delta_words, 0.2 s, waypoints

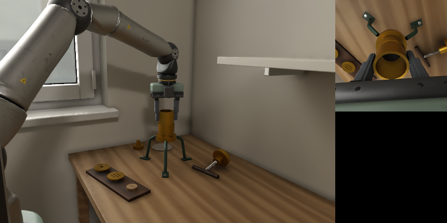R -1 229 931, 0 100 0, 98 0 20, 56. Base. Camera 411, 0 22 98, 100 -2 0

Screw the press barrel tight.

R right 0 cw 17 close 12 B499500500
